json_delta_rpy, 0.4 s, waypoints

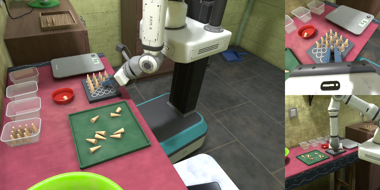R 444 101 38, 45 -65 -62, -82 -58 1, 11. Base. Camera 715 721 506, -46 -64 -62, -83 56 4

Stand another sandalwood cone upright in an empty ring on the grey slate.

{"arm": {"position": {"x": 2.6, "y": -4.5, "z": -6.1}, "rotation": {"roll": -0.1, "pitch": -0.2, "yaw": 0.3}, "grip": 0.18}, "base": {"forward": -0.1, "left": 0.0, "turn_left": 0.0}}
